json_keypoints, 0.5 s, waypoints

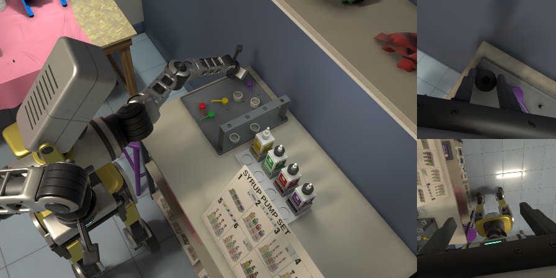R 340 -25 586, 0 0 -100, 0 -100 0, 110. L -142 856 38, -13 63 -77, 98 19 0, 36. Base. Camera 642 -20 1302, -40 36 -84, 62 78 4
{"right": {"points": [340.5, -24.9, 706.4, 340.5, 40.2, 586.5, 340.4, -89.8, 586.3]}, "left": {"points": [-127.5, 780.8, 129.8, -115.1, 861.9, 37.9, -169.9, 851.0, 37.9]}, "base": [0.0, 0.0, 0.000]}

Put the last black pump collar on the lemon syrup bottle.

{"right": {"points": [340.3, -25.3, 706.5, 340.5, 39.9, 586.6, 340.3, -90.1, 586.4]}, "left": {"points": [2.6, 702.7, 235.7, 11.8, 782.7, 143.9, -33.5, 775.0, 144.2]}}
